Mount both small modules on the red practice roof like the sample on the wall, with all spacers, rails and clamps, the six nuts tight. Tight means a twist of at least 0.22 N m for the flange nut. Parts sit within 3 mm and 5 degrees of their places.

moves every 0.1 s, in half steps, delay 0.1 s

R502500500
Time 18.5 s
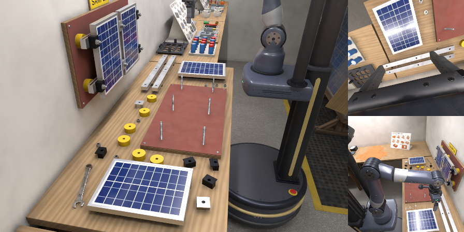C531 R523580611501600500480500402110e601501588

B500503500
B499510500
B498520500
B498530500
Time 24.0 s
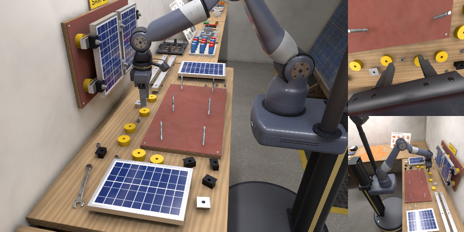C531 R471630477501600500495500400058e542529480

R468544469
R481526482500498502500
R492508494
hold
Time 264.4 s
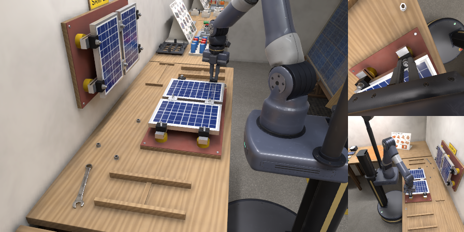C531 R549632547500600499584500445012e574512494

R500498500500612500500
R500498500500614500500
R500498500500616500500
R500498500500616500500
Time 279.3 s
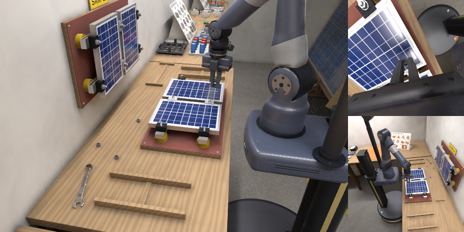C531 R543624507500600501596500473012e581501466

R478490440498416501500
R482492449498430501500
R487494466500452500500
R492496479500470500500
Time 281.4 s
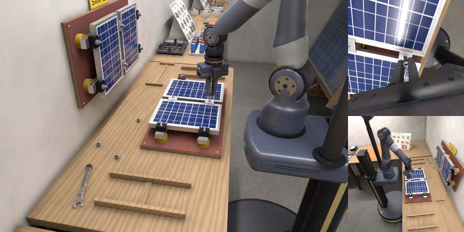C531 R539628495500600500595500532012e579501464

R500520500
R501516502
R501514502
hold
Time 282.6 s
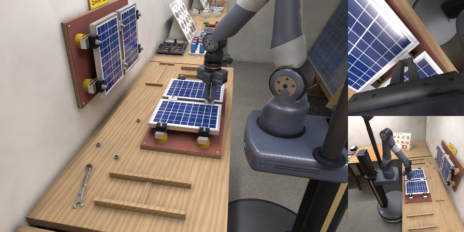C531 R538632495500600500565500424012e575502467

R502504501500612500500
R502504501500614500500
R502504501500612500500
R502504501500614500500
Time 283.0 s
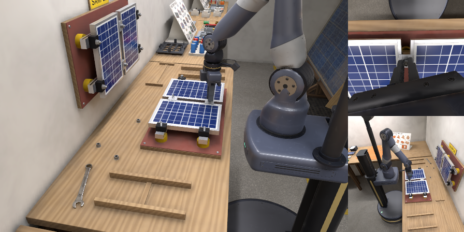C531 R538632495500600500476500403012e575502467

R502504501500614500500
R502504501500614500500
R502504501500612500500
R502504501501612502500
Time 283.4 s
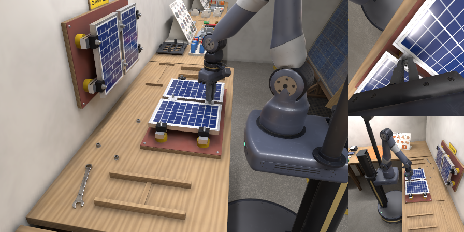C531 R538632495501600500417500444012e575503467

R502504501501614502500
R502504501500614500500
R502504501500614500500
R502504501500614500500
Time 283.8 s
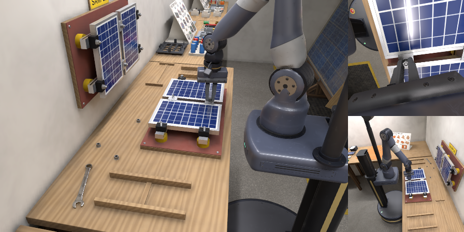C531 R538632495500600500403500526012e575502467

R502504501500612500500
R502504501500612500500
R502504501500612500500
R502504501500614500500
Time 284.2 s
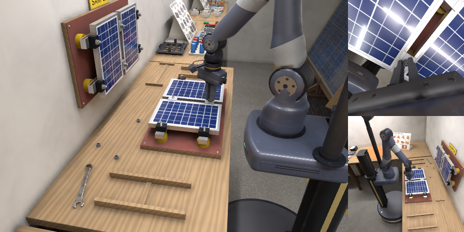C531 R538632495501600500454500589012e575503467

R502504501501614502500
R502504501501616502500
R502504501500606500500
R502504501500566500500
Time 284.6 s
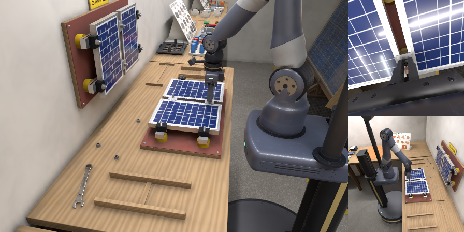C531 R538632495500600500534500594012e575503467

hold
hold
R502504501500502500500
hold
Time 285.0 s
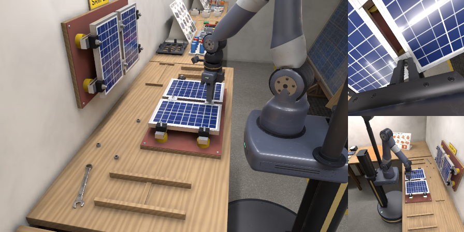C531 R538632495500600500544500590012e575503467

hold
R500500500
hold
hold
hold
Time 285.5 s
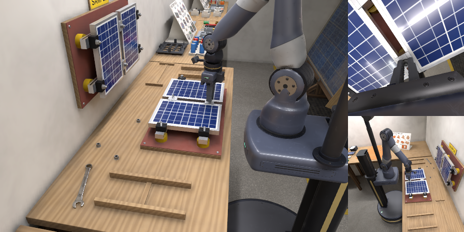C531 R538632495500600500545500589012e575503467

R501502502500498500510
R502502501500488500508
R502500501500448500500
R500498500500408500500
R500496500500388500500
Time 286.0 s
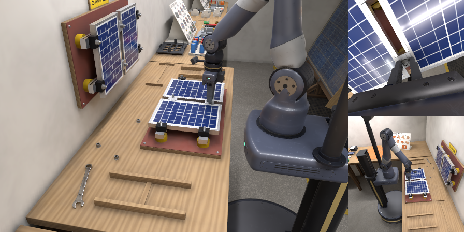C531 R539632495500600500508500600020e575503467

R500496500500386500500
R502498499500386500500
R502500499500384500500
R500500500500384500500
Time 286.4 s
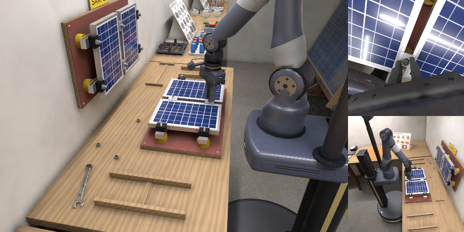C531 R539631495500600500438500578020e576502467

R500500500500384500500
R500500500500384500500
R500500500500384500500
R501498502500386500500
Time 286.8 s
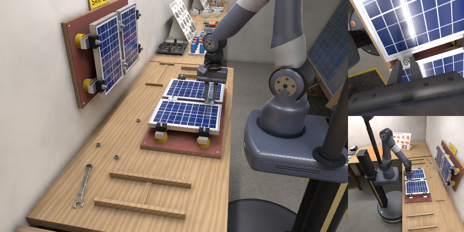C531 R539632495500600500400500502020e576502467

R502498501500386500500
R502500499500386500500
R500500500500384500500
R500500500502386499500
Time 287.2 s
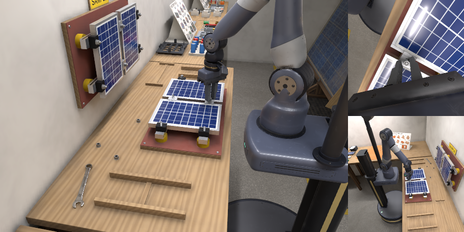C531 R539631495500600500433500426020e576502467

R500500500502384499500
R500500500500386500500
R501500502500384500500
R500500500500384500500
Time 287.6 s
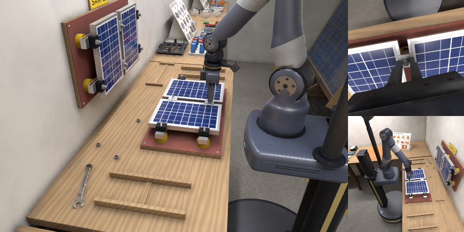C531 R539631495500600500514500401020e576502467

R500500500500386500500
R500500500500386500500
R502500499502386499500
R502498499502384499500
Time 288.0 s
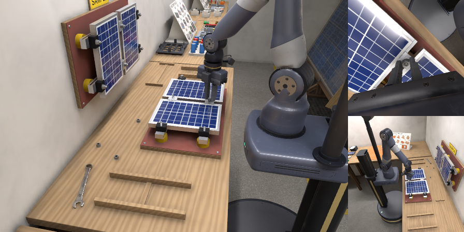C531 R538632495500600500585500447020e576502467

R500498500500394500500
R501500502500434500500
R501500502500478500500
hold
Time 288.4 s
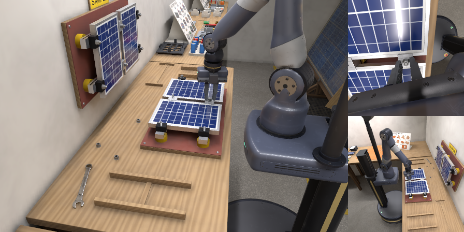C531 R539631495500600500600500506020e576502467

hold
R502500499500504500480
R502500499500512500500
R500500500500552500500
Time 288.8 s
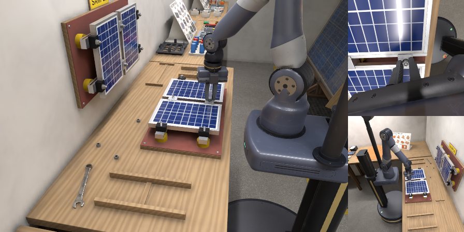C531 R538631495500600500600500503013e576502467

R502500499500592500500
R502500499500610500500
R502500499500614500500
R500500500500614500500
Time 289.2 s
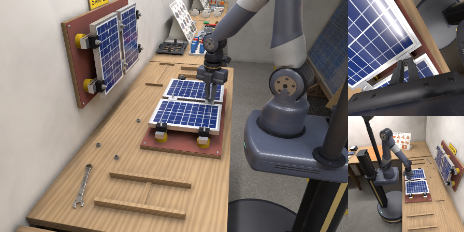C531 R539631495500600500573500432012e576502467

R500500500498614501500
R500500500500616500500
R500500500500616500500
R500500500501616502500
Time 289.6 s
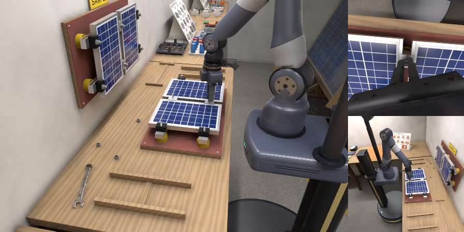C531 R539632495501600500496500400012e575502467

R501500502501616502500
R501500502500616500500
R501500502500616500500
R501500502501616502500
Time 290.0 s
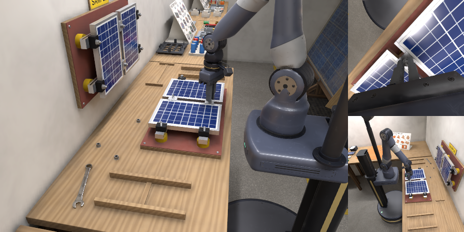C531 R539632495501600500421500439012e575502467

R501500502501616502500
R501500502500616500500
R501500502500616500500
R501500504501614502500
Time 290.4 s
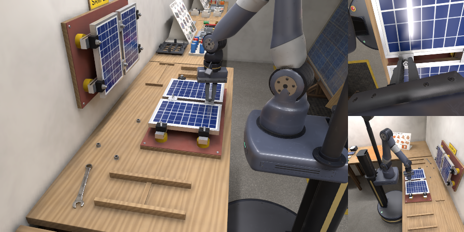C531 R538632495501600500402501520012e575502467

R503500503500616500500
R503500503500616500500
R503500503500614500500
R502500501500616500500
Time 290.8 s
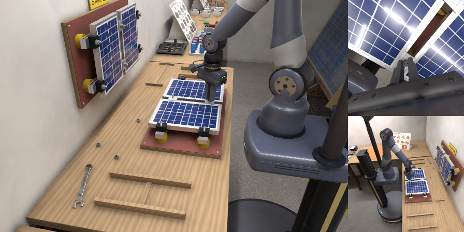C531 R538632495500600500453500588012e575503467

R502500501500616500500
R502500501500616500500
R502500501500606500500
R502500501500566500500
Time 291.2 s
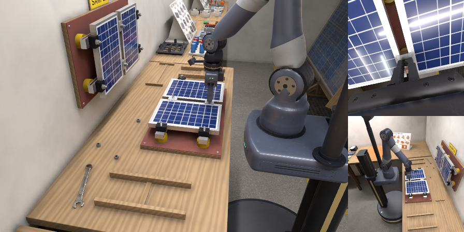C531 R538632495500600500534500594012e575503467

R502500501500526500500
hold
hold
R502500501500496500510
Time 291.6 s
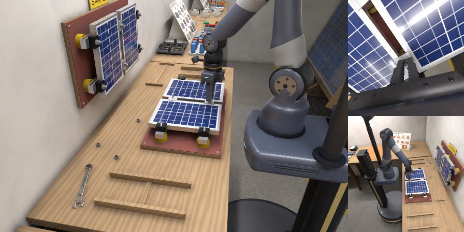C531 R538632495500600500545500589012e575503467

R502500501500486500508
R502500501500448500500
R502500499500408500500
R502500499500388500500
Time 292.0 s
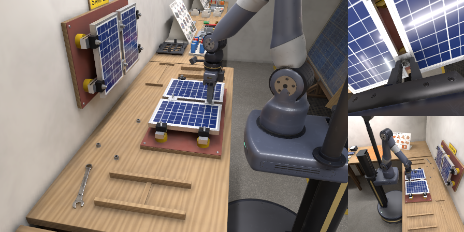C531 R539632495500600500499500600020e575503467

R500498500500384500500
R500498500500384500500
R500500500500386500500
R502500499500386500500
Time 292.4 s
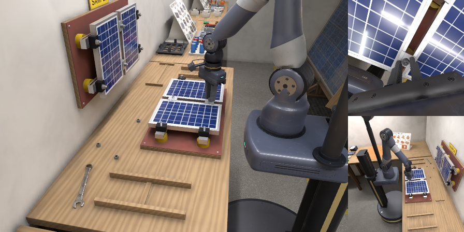C531 R538632495500600500430500571020e575503467

R500500500500386500500
R500500500500386500500
R500500500500384500500
R502500499500386500500
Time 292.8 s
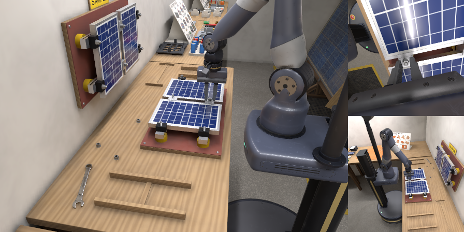C531 R538632495500600500400500492020e575503467

R500500500500386500500
R500500500500384500500
R501498502500384500500
R502498501500384500500
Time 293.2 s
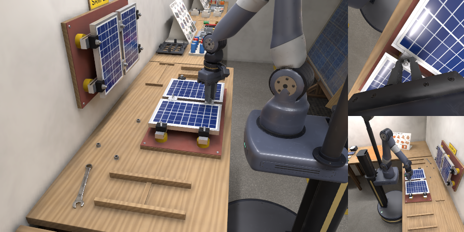C531 R538632495500600500442500419020e575503467

R500500500500386500500
R500500500500384500500
R500500500500382500500
R502500499500386500500
